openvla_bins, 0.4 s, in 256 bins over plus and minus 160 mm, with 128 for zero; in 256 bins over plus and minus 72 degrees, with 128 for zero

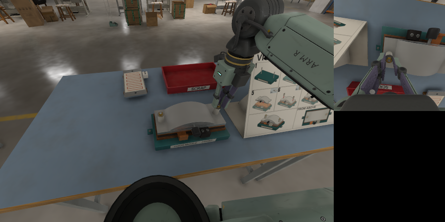R 185 -32 448, -1 67 75, -96 22 -20, 19. Base. Head -10 48. Camera 1285, 0 -67 -74

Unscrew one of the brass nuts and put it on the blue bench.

128 128 128 128 156 159 41 128 128 128 128 128
